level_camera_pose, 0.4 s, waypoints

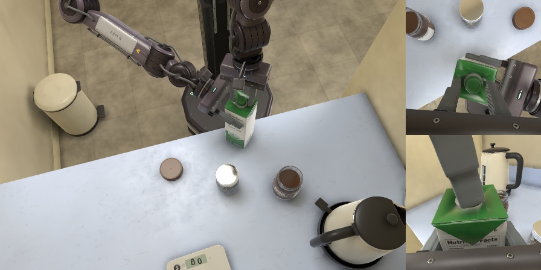R 56 829 431, 82 26 -51, -53 0 -85, 66. L 46 756 440, -6 99 -16, -93 0 36, 38. Camera 1001, -7 91 41, 100 7 0
R514707358582526449447500415066 L512689360494599484407500536038

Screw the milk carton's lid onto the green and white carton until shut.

R514707358582526449447500415063 L512689360498600494404500527038
